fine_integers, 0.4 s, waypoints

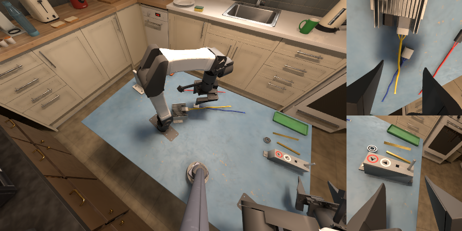R 276 -330 919, 87 19 -46, 43 -75 50, 75. L 273 252 925, 11 3 -99, 67 74 9, 75. Camera -112 48 1430, 37 36 -86, 70 -71 0
27554,-33027,91851,23267,9980,15103,7500,27340,25169,92549,11035,28367,983,7494

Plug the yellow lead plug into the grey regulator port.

done
